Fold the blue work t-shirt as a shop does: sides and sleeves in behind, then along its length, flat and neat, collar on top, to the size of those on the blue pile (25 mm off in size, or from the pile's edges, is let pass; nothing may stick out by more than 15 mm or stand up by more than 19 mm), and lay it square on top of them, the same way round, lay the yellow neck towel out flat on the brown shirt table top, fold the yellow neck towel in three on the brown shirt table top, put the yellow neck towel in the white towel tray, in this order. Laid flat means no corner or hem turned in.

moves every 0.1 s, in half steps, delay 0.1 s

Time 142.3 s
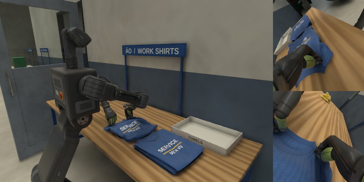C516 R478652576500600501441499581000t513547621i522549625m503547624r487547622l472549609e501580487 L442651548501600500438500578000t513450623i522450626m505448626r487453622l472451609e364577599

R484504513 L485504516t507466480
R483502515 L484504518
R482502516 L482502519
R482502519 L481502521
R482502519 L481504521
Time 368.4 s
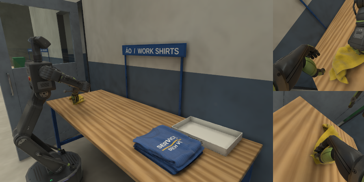C516 R322651695500600501453499588000t515536625i522551626m505551625r487547622l472549609e380587616 L308608736521596518404524484052t515487624i521420625m504419625r488419622l472417610e202542721

R503476486
R503472482
R503472479502500503500
R507472477505500504500
R507474474505502504500
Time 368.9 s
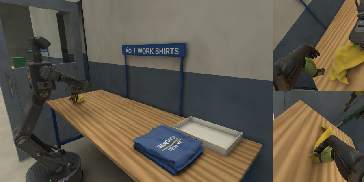C516 R323645691499600502453498588000t515537624i522551626m505551626r487547622l472549609e384585613 L308608736521596518404524484052t515487624i521420625m504419625r488419622l472417610e202542721

R507476470506502506500
R507478470506502506500
R508480467506502506500
R508482467507502503500
R508486467505502504500
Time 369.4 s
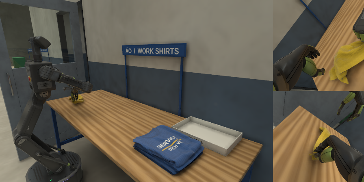C516 R325639684494600507455491589000t515537624i523551626m505551626r487547622l472549609e388585603 L308608736521596518404524484052t515487624i521420625m504419625r488419622l472417610e202542721

R507488470505502504500e513494468
R506492475e510494475
R504494483503500501500i496476488
R501496490501500502500
hold
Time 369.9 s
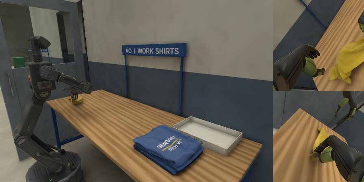C516 R326637678492599511456486589000t514537624i522551626m505551626r487547622l472549609e391585595 L308608736521596518404524484052t515487624i521420625m504419625r488419622l472417610e202542721

hold
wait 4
R503498493
R506496487
R510494478501500502500
R513492471504502502500
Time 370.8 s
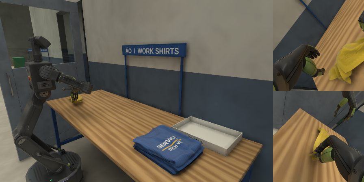C516 R327637677492599511457487589000t514537624i522551626m505551626r487547622l472549609e392585593 L308608736521596518404524484052t515487624i521420625m504419625r488419622l472417610e202542721

R517490466
R517490463501502502500
R517490466501502502500
R514492470501502502500
R510494478501502502500
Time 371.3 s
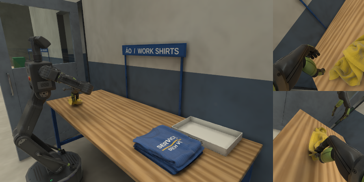C516 R331635669490599513459484590000t514537624i522551626m505551626r487547622l472549609e394583583 L308608736521596518404524484052t515487624i521420625m504419625r488419622l472417610e202542721

R508496486
R504496491
hold
R501498497
hold
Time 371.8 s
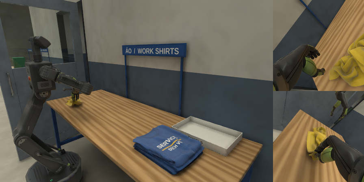C516 R333634666489599513459483590000t514537624i522552626m505551626r487547622l472549609e395582578 L308608736521596518404524484052t515487624i521420625m504419625r488419622l472417610e202542721

hold
hold
L499498491498504501500t500495500i500505500m500505500r500505500l500509500
L497502483499508503500
L494506475500514504500t500495500m500505500r500505500l500503500
L495510465500522507500t500496500i500504500m500505500r500505500l500502500
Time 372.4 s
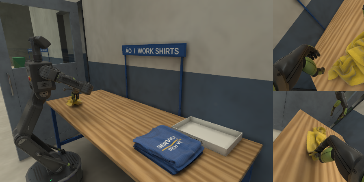C516 R333634666489599513459483590000t514537624i522552626m505551626r487547622l472549609e395582578 L307609734521596516403523488044t515483625i521424625m504424625r488424622l472425610e202541721

L494516459499526510500t500496500i500504500m500504500
L494520457498530513500t500500499i500499500m501500500
L495524454498530513500t500491499i500504500m500502500
L496526453498530513500t500498500i500502500m500501500
L495528454498530513500t500492499i500504500m500503500
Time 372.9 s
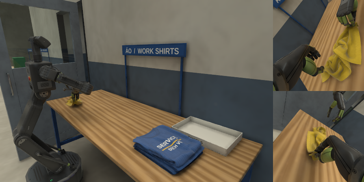C516 R333634666489599513459483590000t514537624i522552626m505551626r487547622l472549609e395582578 L305614723514598510402513513034t515477624i521428625m504428625r488428622l472426610e204542723

L496528453497532511500t500502500i500499500m500500501
L496530453497532511500i500500501m500500501
L496532453499530510500i500499500m500499500
L497534450498530508500
L499538449497532507500
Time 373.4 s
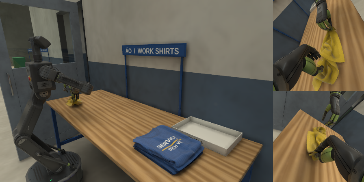C516 R333634666489599513459483590000t514537624i522552626m505551626r487547622l472549609e395582578 L304623711507600506409504541034t515477624i521429625m504428626r488428622l472426610e209548727

L500540451497532507500
L501544452497532507500
L500548458499532506500
L499550465499530506500
L500550474498522504500
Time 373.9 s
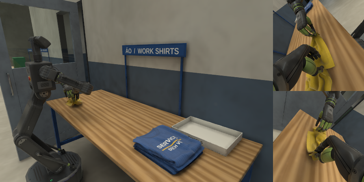C516 R333634666489599513459483590000t514537624i522552626m505551626r487547622l472549609e395582579 L304636699502600502425500566034t515477624i521428625m504428625r488428622l472426610e217559731

L502548480498516504500
L502540487499510503500
L500526493500506500500
L500512496500502500500
hold
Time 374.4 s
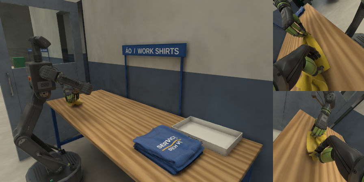C516 R333634666489599513459483590000t514537624i522552626m505551626r487547622l472549609e395582579 L304646695500600500434500575034t515477624i521428625m504428625r488428622l472426610e223568732

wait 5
L499496498
hold
L499498498
hold
hold
L498502497
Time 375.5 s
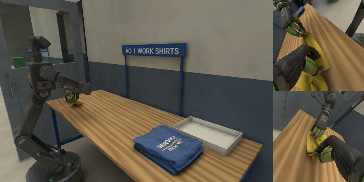C516 R333634666489599513459483590000t514537624i522552626m505551626r487547622l472549609e395582579 L304647695500600500433500575034t515477624i521428625m504428625r488428622l472426610e223568732

L497506495
L496510493
L496512493
L497514495
L500514496
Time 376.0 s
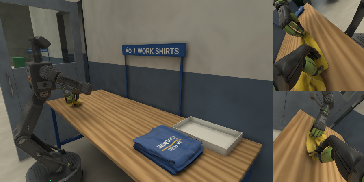C516 R333634666489599513459483590000t514537624i522552626m505551626r487547622l472549609e395582579 L303649694500600500433500575034t515477624i521428625m504428625r488428622l472426610e223569732

L501512497
L501508497
L499506498
Lt500500501i500499501
Lt500500501
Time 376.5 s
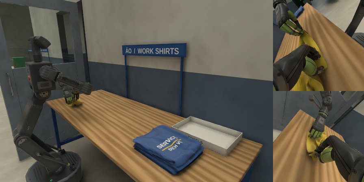C516 R333634666489599513459483590000t514537624i522552626m505551626r487547622l472549609e395582579 L303651694500600500433500575033t515478624i521430625m504429625r488428622l472426610e224570732

hold
Lt500495500i500504501m500503501r500505500l500504500
Lt500494500m500504501
Lt500494500i500505500r500505500l500504500
Lt500494500i500508500m500505500r500505500l500505500
Lt500494500m500505500r500505500l500505500
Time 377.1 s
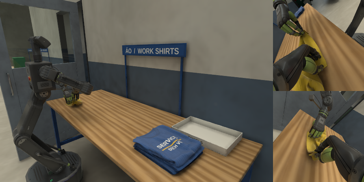C516 R333634666489599513459483590000t514537624i522552626m505551626r487547622l472549609e395582579 L304651694501600500433501575025t515473625i521433626m504433625r488433622l472430610e224570732

Li500507500m500505500r500505500l500506499
Lt500494500i500502499m500505500r500505500l500506499
Lt500494499m500506500r500505500l500506500
Lt500493499m500506500r500505500
Lt500493499m500506500r500505500l500505500
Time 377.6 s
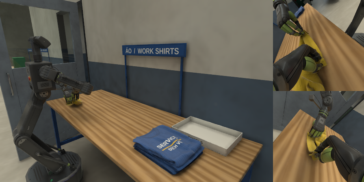C516 R333634666489599513459483590000t514537624i522552626m505552626r487547622l472549609e395582579 L304651694501600500433501575012t515466625i521438625m504440626r488441622l472439609e224570732

Lm500506500r500505500l500506500
Lt501495500m500501500r500505500l500506500
Lt501495500r500505500l500506500
Rt506538480 Lt501494499r500506500l500506500
Lt501492499m500499500r500505500
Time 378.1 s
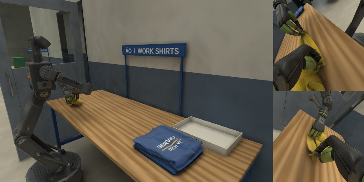C516 R333634666489599513459483590000t514537624i521552626m505552626r487547622l472549609e395582579 L304651694501600500433500575006t514461625i521438625m504443626r487449622l472447610e224570732

Lt501490497i500503499m500503499r500496500l501496500
Lt503477490i500511496m500507497
Lt505466481i499518493m500511495
Lt506464479i499519493m501512495
hold
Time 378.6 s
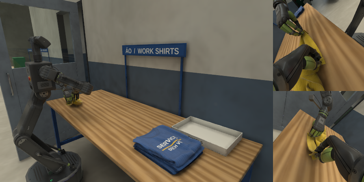C516 R333634666489599513459483590000t514537624i522552626m505552626r487547622l472549609e395582579 L303651694500600500433500575000t514456624i520440624m504443625r487446622l473444610e224570732

Lt506466480
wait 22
R501496497502500499500 L498496501500500500500
R501492497 L500484504499498498500
R502486496502498496500 L504466507500496496500r500501500
R504480495504496495500 L506448506497496492500
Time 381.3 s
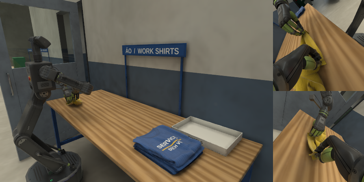C516 R333633666490598514459483590000t514537624i522552626m505552626r487547622l472549609e395582578 L304649695501600499433502574000t515456624i521440625m505443625r487446622l473444610e223569732

R506474494504496495500 L509434506496494490500
R506468494503496493500 L511428510496494490500
R508464495503496493500 L514428510496494490500
R510462496503496493500 L514428510495492489500
R512460497503496493500 L514428510495492489500
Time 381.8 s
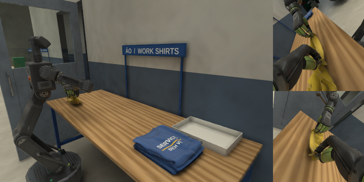C516 R335625665495598517455483588000t514537624i522552626m505552626r487547622l472549609e397577578 L307631698511599496429510570000t514456624i521440625m505443625r487447622l473444610e218560732

R512458497504496495500e513464499 L514430510495494489500
R514456496504500500500e513466490 L515430509492494491500
R514454496508504505500e507474481 L516430511490492492500
R518450498510508508500 L518430510490490492500
R521446499508508509500 L520430509489490493500
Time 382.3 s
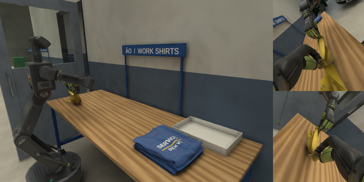C516 R339614665495597522455478587000t514538624i522552626m505552626r487547622l472549609e400569576 L312612701520598491425521563000t514456624i521440625m505443625r487447622l473444610e213553730

R522442498508508509500 L520432506489490493500
R523440500509510511500 L521432508489490493500
R526436500509510511500 L523432507487492494500
R528432504511510510500 L525432506489492493500
R530430503511510510500 L526432505489490493500
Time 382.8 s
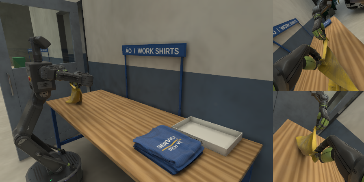C516 R346597666489595530466468588000t514538624i522552626m505552626r487547622l472549609e401562568 L318594704527595482422532553000t514456624i521440625m505443625r487447622l473444610e213550730

R531428504509508511500 L526434505489490493500
R534424505508508509500 L526434505489490493500
R532422506508510509500 L528434504489490493500
R531426504508510509500e499468484 L527440502489492493500e519502512
R528434504510508508500e498472485 L523448500490494495500e516498511
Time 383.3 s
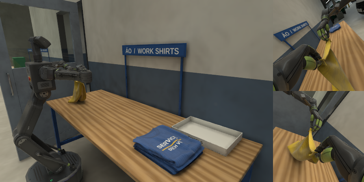C516 R354577669483590539477458588000t514538624i522552626m505552626r487547622l472549609e401554562 L326576706534590475420542542000t514456624i521440625m505443625r487447622l473444610e216551732

R521450503508504505500 L517460501492494495500e511500507
R513466502505502504500 L511474498495496496500
R506482499 L504486500
R501492497500502500500
hold
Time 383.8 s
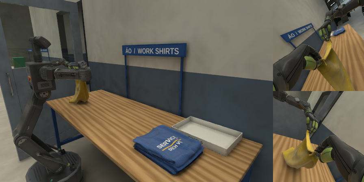C516 R359568670481588544482453586000t514538624i522552626m505552626r487547622l472549609e401549559 L330569706538588471420547537000t514456624i521440625m505443625r487447622l473444610e219551733

hold
hold
hold
L500500496
hold
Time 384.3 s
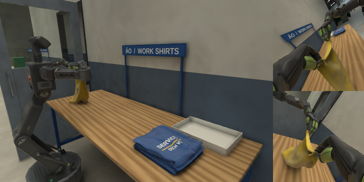C516 R358568670481588544482453587000t514538624i522552626m505552626r487547622l472549609e401549559 L330569706538588472420547537000t514456624i521440625m505443625r487447622l473444610e219551733

hold
L498498497
hold
hold
hold
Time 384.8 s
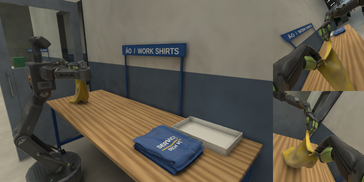C516 R358568670481588544482453587000t514538624i522552626m505552626r487547622l472549609e401549559 L329569706538588472420547537000t514456624i521440625m505443625r487447622l473444610e219551733

hold
hold
R503490498501500502500 L502490499497498499500
R509480499503502505500 L507480500494498499500
R517466501504504510500 L514466503492496498500
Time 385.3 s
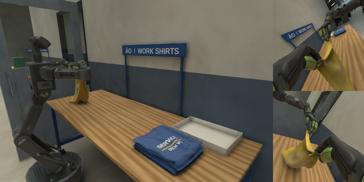C516 R359567670480588544483453586000t514538624i522552626m505552626r487547622l472549609e401549559 L330568706539587471420547536000t514456624i521440625m505443625r487447622l473444610e219551733

R524456501505506511500 L520454506489494497500
R529446501506506513500 L525444506487492498500
R532440502507508515500 L528440506485492498500
R532436502505508516500 L528438506482492497500
R532436502506508517500 L526436507482492497500
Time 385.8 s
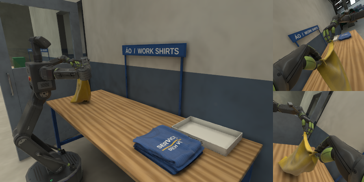C516 R366553672473583549494447585000t514538624i522552626m505552626r487547622l472549609e401547557 L337555708542583463418552525000t514456624i521440625m505443625r487447622l473444610e225552736

R530436503508508516500e499486498 L526436507483492496500
R529436501507508515500 L525436506483492496500
R529436501505508516500 L525436506482492497500
R529440501506508517500 L526438505483492499500
R529436501508508516500 L526436505485492498500
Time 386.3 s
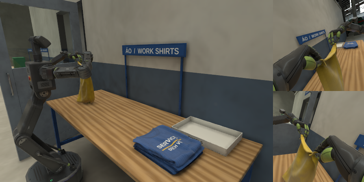C516 R375536673465575556509443582000t513538624i522552626m505553626r487547622l472549609e401544557 L344538710546575453418557509000t514456623i521440625m505442626r487447622l473444610e234551739

R529436501507508515500 L524436504483492496500
R528436499506508513500 L524436504486492497500
R528436499505506511500 L524436504489492497500
R528434499504506510500e501476516 L524436501489494497500e538474505
R526436500504506510500e501474516 L524434501489496497500e539470502
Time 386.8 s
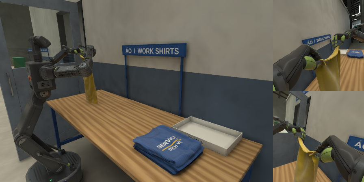C516 R383519674459567562522441578000t513539624i522552626m505553627r487547622l472549609e401540560 L352521712551568447419558496000t514455623i521440625m505442626r487447622l473444610e245547742

R525436499504506510500e500474519 L523434502489494497500
R525432499504504510500 L523434502490494499500
R526434500504504510500 L523436502490494499500
R523436500504506510500 L522436501489494497500
R521442499503506508500 L519440500491496496500
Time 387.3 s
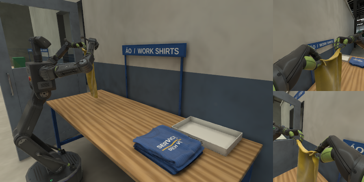C516 R390501675456562566531442575000t513539624i522552626m505553627r487547622l472549609e401534565 L359503713554562443420558487000t514455623i521440625m505442626r487447622l473444610e255539742

R518448498504504507500 L516446499493496497500
R513460499503504505500 L511460498494496499500
R508474497502502503500 L508474497
R501486497 L503486498
R499494498 L499494498
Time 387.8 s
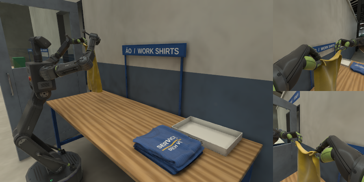C516 R394491675455558568536442573000t513539624i522552626m505553627r487547622l472549609e401529569 L363492713556558442421558481000t514455623i521440625m505442626r487447622l473444610e262533741

hold
hold
hold
hold
hold
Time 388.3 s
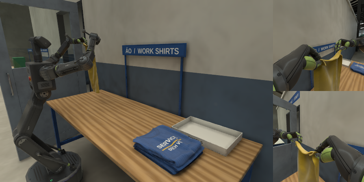C516 R394490675455558568536442573000t513539624i522552626m505553627r487547622l472549609e401529569 L363492713557558442421558481000t514455623i521440625m505442626r487447622l473444610e263533741

hold
L499498498498500501500
hold
hold
hold
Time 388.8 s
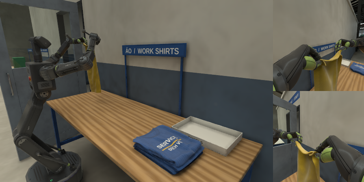C516 R395491675455558568536442573000t513539624i522552626m505553627r487547622l472549609e401529569 L363492713556558441420558481000t514455623i521440625m505442626r487447622l473444610e263533741

hold
hold
hold
hold
hold
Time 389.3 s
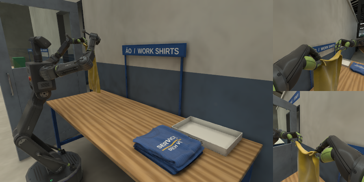C516 R395491675455558568536442573000t513539624i522552626m505553627r487547622l472549609e401529569 L363492713556558441420558481000t514455623i521440625m505442626r487447622l473444610e263533741

hold
hold
hold
hold
hold
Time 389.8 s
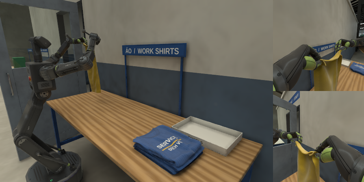C516 R395491675455558568536442573000t513539624i522552626m505553627r487547622l472549609e401529569 L363492713556558441420558481000t514455623i521440625m505442626r487447622l473444610e263533741

hold
hold
hold
hold
hold
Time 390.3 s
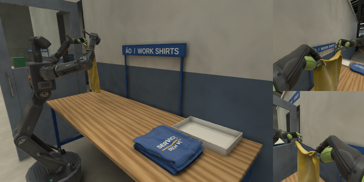C516 R395491675455558568536442573000t513539624i522552626m505553627r487547622l472549609e401529569 L363492713556558441420558481000t514455623i521440625m505442626r487447622l473444610e263533741

hold
hold
hold
hold
hold
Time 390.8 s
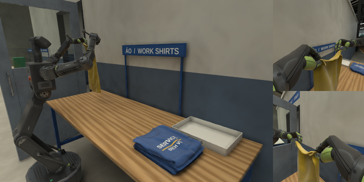C516 R395491675455558568536442573000t513539624i522552626m505553627r487547622l472549609e401529569 L363492713556558441420558481000t514455623i521440625m505442626r487447622l473444610e263533741

hold
hold
hold
hold
hold
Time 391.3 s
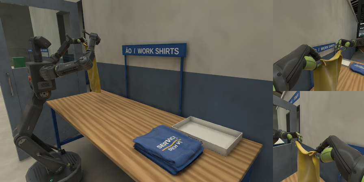C516 R395491675455558568536442573000t513539624i522552626m505553627r487547622l472549609e401529569 L363492713556558441420558481000t514455623i521440625m505442626r487447622l473444610e263533741

hold
hold
hold
hold
hold
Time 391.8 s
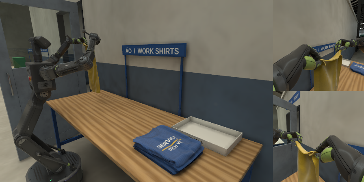C516 R395491675455558568536442573000t513539624i522552626m505553627r487547622l472549609e401529569 L363492713556558441420558481000t514455623i521440625m505442626r487447622l473444610e263533741

hold
hold
hold
hold
hold
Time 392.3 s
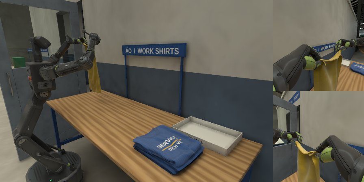C516 R395491675455558568536442573000t513539624i522552626m505553627r487547622l472549609e401529569 L363492713556558441420558481000t514455623i521440625m505442626r487447622l473444610e263533741

hold
hold
hold
hold
hold
